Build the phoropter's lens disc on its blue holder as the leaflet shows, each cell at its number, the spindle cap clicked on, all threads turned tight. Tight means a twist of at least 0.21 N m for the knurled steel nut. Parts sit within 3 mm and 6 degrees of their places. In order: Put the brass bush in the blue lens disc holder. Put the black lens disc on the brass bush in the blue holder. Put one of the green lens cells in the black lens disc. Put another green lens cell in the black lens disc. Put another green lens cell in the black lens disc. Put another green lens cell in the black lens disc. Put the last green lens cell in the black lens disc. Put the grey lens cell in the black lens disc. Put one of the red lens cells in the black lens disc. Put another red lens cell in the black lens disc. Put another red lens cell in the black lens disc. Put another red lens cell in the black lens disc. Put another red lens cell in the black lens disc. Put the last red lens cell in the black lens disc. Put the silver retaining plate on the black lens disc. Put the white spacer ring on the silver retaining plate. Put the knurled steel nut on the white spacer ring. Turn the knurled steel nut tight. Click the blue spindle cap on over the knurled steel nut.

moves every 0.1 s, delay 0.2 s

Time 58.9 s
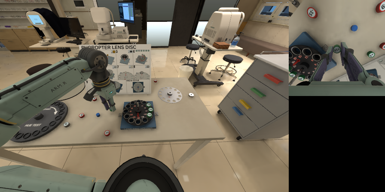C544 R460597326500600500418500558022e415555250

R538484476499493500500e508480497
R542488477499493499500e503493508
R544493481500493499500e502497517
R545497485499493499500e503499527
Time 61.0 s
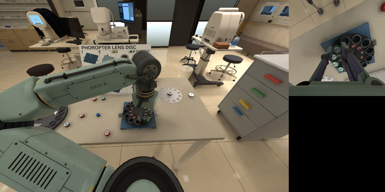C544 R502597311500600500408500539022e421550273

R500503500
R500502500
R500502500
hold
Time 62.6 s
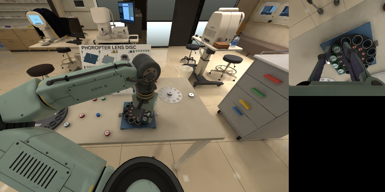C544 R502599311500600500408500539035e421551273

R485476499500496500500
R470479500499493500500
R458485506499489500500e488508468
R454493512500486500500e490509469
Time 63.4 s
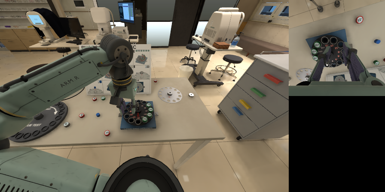C544 R481588316501600500402501518035e416554258

R460504533500481501500e500500503
R461506535501481501500e501500507
R464507536501482501500e502499510
R464508537501482501500e503499514
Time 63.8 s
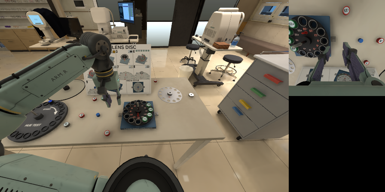C544 R463589328501600499400501491035e416554256

R465511537501482501500e503501517
R467513535501483501500e503502518
R471515531501484501500
R477516525501486501500
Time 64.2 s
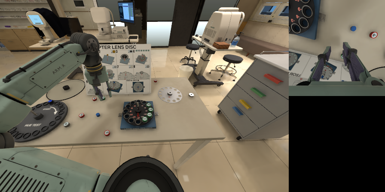C544 R448592343501600499406500466035e417554262

R486515516501490501500
R493512508501494501500
R498509504501497501500
R500507501
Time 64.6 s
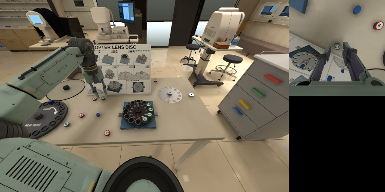C544 R438598353501600499415500448035e417557268

hold
R500502500
hold
hold
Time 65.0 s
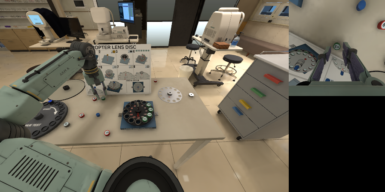C544 R437601354500600500416500445035e417558268

hold
R500505500
R500510499
R500512499
R500509500
R500507500
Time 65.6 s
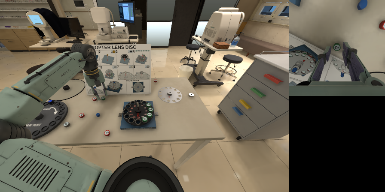C544 R437604354500600500416500445035e416560268

R500504500
Re501496500
hold
hold
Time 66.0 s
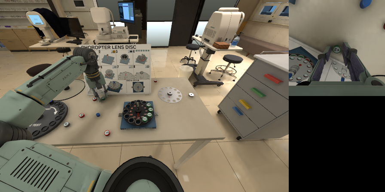C544 R437607354500600500416500445035e416561268

hold
R500500500500499500480
hold
hold
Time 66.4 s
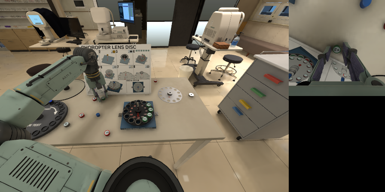C544 R437607354500600500416500445035e416560267

hold
hold
hold
hold
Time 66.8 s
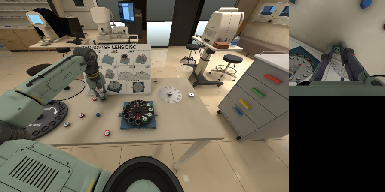C544 R437607354500600500417500445022e416560267

R500500500500501500490
hold
hold
hold
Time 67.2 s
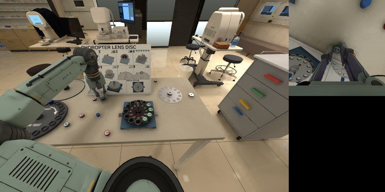C544 R437607354500600500416500445022e416560267

hold
R501489499500501500500
R503478497500502500500
R516474490500504500500
R531477483500505500500
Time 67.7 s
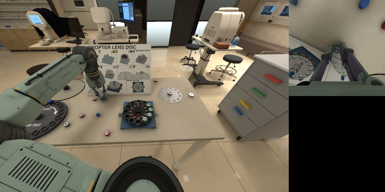C544 R437604354500600500416500446022e416560267

R544481482499506500500e504486497
R551485485499507499500e506485504
R554489488499507499500e507487510
R555491489500507499500e508490514
